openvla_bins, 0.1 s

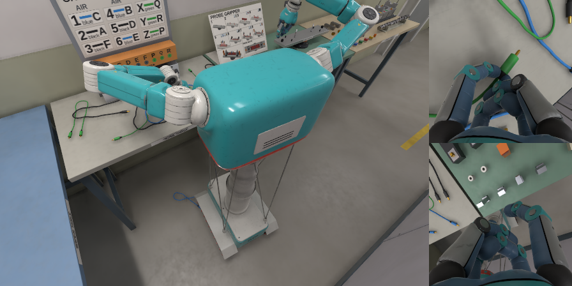R 341 -559 1065, -16 50 85, 71 66 -25, 0, tips 0 17 96, 15 0 123, 0 -16 68, -15 0 123. L -142 -258 1113, 30 18 93, 50 -86 0, 0, tips 0 -17 96, 9 0 121, 0 16 69, -7 0 121. Base. Camera 1597, 1 -62 -78

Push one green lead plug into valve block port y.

128 128 128 128 128 128 0 128 128 128 128 128 128 128 128 128 128 128 128 123 123 129 129 117 113 0 128 128 128 128 128 128 128 128 128 128 128 128 128 128 128
